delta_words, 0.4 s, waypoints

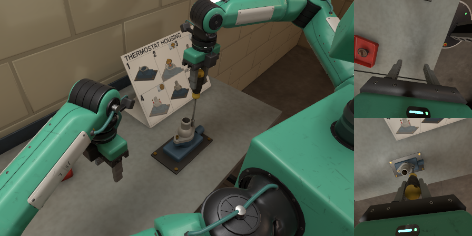R 94 459 675, 0 100 1, 72 0 69, 33. L -134 518 378, 0 100 1, 76 1 -65, 60. Base. Camera 738, 4 67 74, 100 -6 0

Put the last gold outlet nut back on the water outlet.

R right 1 down 4 tipaway 0 close 10 L right 0
